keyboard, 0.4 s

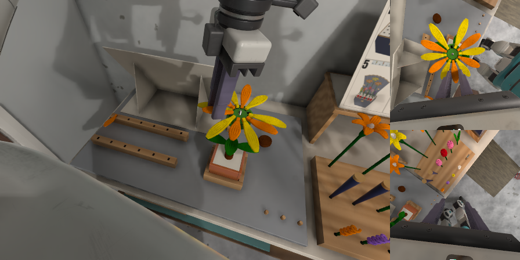R 390 228 14, 0 100 0, 20 0 -98, 63. L 44 267 281, -11 99 -2, 20 0 -98, 21. Base. Head 28 50. Camera 1331, 0 77 64, 100 0 0

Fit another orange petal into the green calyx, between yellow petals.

L> f4 x21
